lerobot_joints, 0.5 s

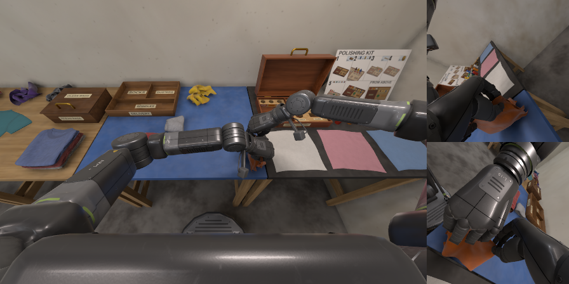R joints 93 54 -109 104 106 -44 -55, 440 -186 129, 18 -9 -98, 0 100 -9, 1, tips 15 39 124, 21 56 125, 4 54 126, -13 49 122, -28 51 110. L joints 59 6 -82 99 49 -53 -3, 348 -191 106, 22 -13 -97, 1 99 -13, 0, tips 17 -42 123, 22 -58 126, 4 -55 125, -12 -50 122, -28 -52 109. Torso joints 360. Base. Head 0 54. Camera 67 -3 622, 58 0 -82, 0 -100 0
{"right_j1.pos": 92.8, "right_j2.pos": 54.4, "right_j3.pos": -109.4, "right_j4.pos": 104.2, "right_j5.pos": 106.2, "right_j6.pos": -43.9, "right_j7.pos": -54.6, "right_grip.pos": 1, "right_thumb_x.pos": 15.0, "right_thumb_y.pos": 39.2, "right_thumb_z.pos": 124.3, "right_index_x.pos": 20.7, "right_index_y.pos": 56.4, "right_index_z.pos": 124.8, "right_middle_x.pos": 4.3, "right_middle_y.pos": 54.4, "right_middle_z.pos": 126.2, "right_ring_x.pos": -12.6, "right_ring_y.pos": 49.4, "right_ring_z.pos": 121.6, "right_little_x.pos": -27.7, "right_little_y.pos": 51.2, "right_little_z.pos": 109.6, "left_j1.pos": 59.2, "left_j2.pos": 6.5, "left_j3.pos": -82.4, "left_j4.pos": 99.0, "left_j5.pos": 48.9, "left_j6.pos": -52.7, "left_j7.pos": -2.6, "left_grip.pos": 0, "left_thumb_x.pos": 17.0, "left_thumb_y.pos": -41.9, "left_thumb_z.pos": 122.8, "left_index_x.pos": 21.7, "left_index_y.pos": -57.6, "left_index_z.pos": 125.8, "left_middle_x.pos": 4.3, "left_middle_y.pos": -54.8, "left_middle_z.pos": 125.2, "left_ring_x.pos": -12.3, "left_ring_y.pos": -49.9, "left_ring_z.pos": 121.6, "left_little_x.pos": -27.9, "left_little_y.pos": -51.7, "left_little_z.pos": 109.3, "t1.pos": 360.2, "forward.pos": 0.0, "left.pos": 0.0, "turn_left.pos": 0.0, "pan.pos": 0.0, "tilt.pos": 54.5}

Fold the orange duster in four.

{"right_j1.pos": 93.0, "right_j2.pos": 52.0, "right_j3.pos": -109.8, "right_j4.pos": 104.1, "right_j5.pos": 103.8, "right_j6.pos": -44.2, "right_j7.pos": -50.9, "right_grip.pos": 0, "right_thumb_x.pos": 17.2, "right_thumb_y.pos": 60.6, "right_thumb_z.pos": 115.5, "right_index_x.pos": 20.2, "right_index_y.pos": 47.2, "right_index_z.pos": 121.3, "right_middle_x.pos": 4.9, "right_middle_y.pos": 46.6, "right_middle_z.pos": 122.1, "right_ring_x.pos": -12.6, "right_ring_y.pos": 49.4, "right_ring_z.pos": 121.6, "right_little_x.pos": -27.6, "right_little_y.pos": 51.2, "right_little_z.pos": 109.6, "left_j1.pos": 58.2, "left_j2.pos": 8.9, "left_j3.pos": -82.0, "left_j4.pos": 100.6, "left_j5.pos": 49.2, "left_j6.pos": -51.0, "left_j7.pos": -3.2, "left_grip.pos": 0, "left_thumb_x.pos": 17.3, "left_thumb_y.pos": -56.2, "left_thumb_z.pos": 117.0, "left_index_x.pos": 20.5, "left_index_y.pos": -44.6, "left_index_z.pos": 120.7, "left_middle_x.pos": 4.6, "left_middle_y.pos": -50.0, "left_middle_z.pos": 123.0, "left_ring_x.pos": -12.3, "left_ring_y.pos": -50.0, "left_ring_z.pos": 121.5, "left_little_x.pos": -27.8, "left_little_y.pos": -52.1, "left_little_z.pos": 109.3, "t1.pos": 360.3, "forward.pos": 0.0, "left.pos": 0.0, "turn_left.pos": 0.0, "pan.pos": 0.0, "tilt.pos": 54.4}
